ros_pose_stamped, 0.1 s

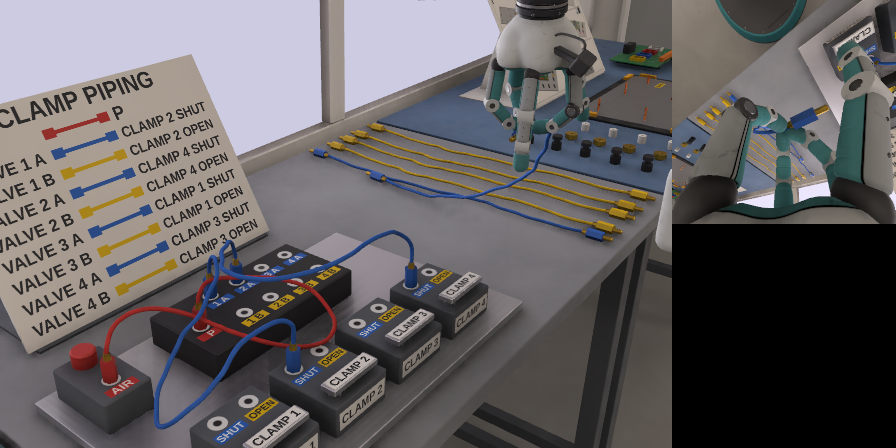R 397 -25 225, 0 -7 -100, 100 2 0, 2, tips 0 -8 133, 89 -29 145, 5 8 133, -6 7 133, -89 -29 145. Base. Camera -2 843 558, 57 -69 -45, -77 -64 -1
pose: {position: {x: 0.3971, y: -0.0248, z: 0.2246}, orientation: {x: 0.698, y: 0.715, z: -0.025, w: 0.025}}
gripper: {position: 0.0019}
thumb: {thumb_x: 0.0000, thumb_y: -0.0081, thumb_z: 0.1330}
index: {index_x: 0.0892, index_y: -0.0291, index_z: 0.1449}
middle: {middle_x: 0.0050, middle_y: 0.0078, middle_z: 0.1327}
ring: {ring_x: -0.0061, ring_y: 0.0072, ring_z: 0.1331}
little: {little_x: -0.0889, little_y: -0.0290, little_z: 0.1454}
base: {forward: 0.0000, left: 0.0000, turn_left: 0.000}

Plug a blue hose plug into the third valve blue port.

pose: {position: {x: 0.4040, y: 0.0053, z: 0.2506}, orientation: {x: 0.790, y: 0.611, z: -0.041, w: 0.030}}
gripper: {position: 0.0000}
thumb: {thumb_x: 0.0000, thumb_y: 0.0021, thumb_z: 0.1246}
index: {index_x: 0.0892, index_y: -0.0292, index_z: 0.1449}
middle: {middle_x: -0.0005, middle_y: -0.0005, middle_z: 0.1254}
ring: {ring_x: 0.0006, ring_y: -0.0003, ring_z: 0.1258}
little: {little_x: -0.0887, little_y: -0.0291, little_z: 0.1455}
